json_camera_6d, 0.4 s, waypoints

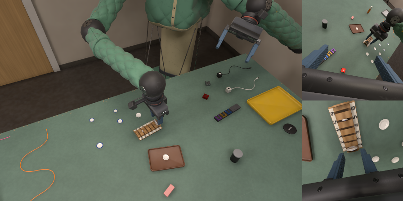R 24 71 878, 9 61 79, -54 -64 55, 38. L 312 -184 817, -47 88 -1, -88 -47 11, 110. Camera 766, 0 -65 -76
{"right": {"position": [0.024, 0.071, 0.878], "rotation": [-0.835, 0.478, -0.272, -0.543, -0.635, 0.549], "gripper": 0.038}, "left": {"position": [0.312, -0.184, 0.817], "rotation": [-0.098, -0.058, -0.994, -0.877, -0.466, 0.114], "gripper": 0.110}}

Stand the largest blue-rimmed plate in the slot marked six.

{"right": {"position": [0.023, 0.086, 0.895], "rotation": [-0.836, 0.477, -0.270, -0.541, -0.637, 0.549], "gripper": 0.038}, "left": {"position": [0.312, -0.184, 0.817], "rotation": [-0.098, -0.059, -0.993, -0.877, -0.466, 0.114], "gripper": 0.110}}
